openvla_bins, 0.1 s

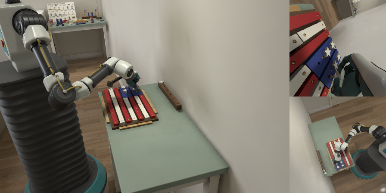R -43 -42 1321, 51 65 57, -31 -48 82, 5, tips 18 33 106, 20 61 108, 6 45 62, -10 44 55, -22 42 51. Base. Camera 663, -4 -87 -49

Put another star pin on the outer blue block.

128 129 129 130 133 127 0 128 128 128 128 128 128 128 128 128 128 128 128 128 128 128 128 128 128
